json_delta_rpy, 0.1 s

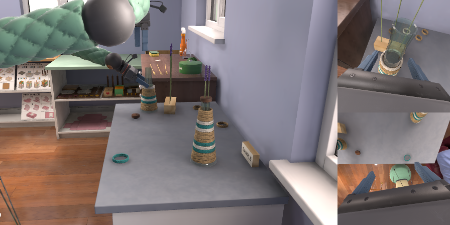R 741 -2 413, 0 0 -100, 0 -100 0, 110. L 865 424 154, 79 -21 -58, -26 -96 0, 82. Base. Camera 462 -1205 574, 29 90 -33, 95 -31 0

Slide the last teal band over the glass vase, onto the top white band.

{"right": {"position": {"x": -0.8, "y": 0.2, "z": 0.5}}, "left": {"position": {"x": -17.5, "y": -5.3, "z": 8.4}}}
